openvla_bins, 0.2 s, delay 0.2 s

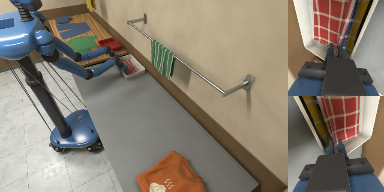R -175 -255 1816, 47 43 77, 75 -66 -9, 17. L -287 -406 1967, 48 43 77, -75 66 9, 17. Base. Camera 1133, -1 -72 -70

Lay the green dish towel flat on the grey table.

127 127 126 128 128 128 45 126 127 126 128 128 128 46 128 128 128
